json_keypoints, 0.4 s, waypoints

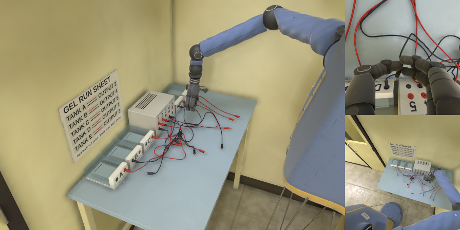R 789 -472 82, 2 9 -100, -8 99 9, 0, tips 0 -12 159, 15 2 160, -15 8 161. Base. Camera 136 843 1016, 43 -71 -55, -86 -51 -2
{"arm": {"points": [786.1, -482.9, 201.0, 789.4, -482.0, 80.6, 787.7, -462.2, 82.4], "thumb": [0.0, -11.6, 159.2], "index": [15.2, 2.5, 160.4], "middle": [-15.2, 8.4, 161.1]}, "base": [0.0, 0.0, 0.000]}

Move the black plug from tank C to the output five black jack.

{"arm": {"points": [828.2, -453.0, 176.8, 831.1, -448.1, 56.5, 822.6, -430.1, 58.7], "thumb": [0.0, 1.9, 150.5], "index": [15.2, -7.9, 153.8], "middle": [-15.2, -4.4, 153.0]}, "base": [0.0, -0.1, -0.001]}
